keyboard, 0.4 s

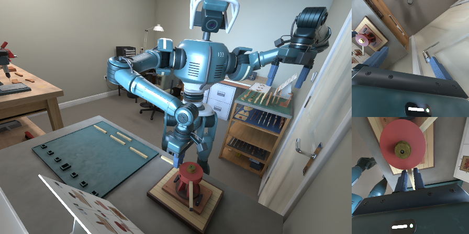R 54 433 466, -2 100 2, -56 1 -83, 18. L 418 127 595, 0 100 0, 99 0 11, 110. Base. Camera 575, 5 46 89, 99 -10 0

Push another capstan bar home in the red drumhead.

R> a37 r26 w38 z3
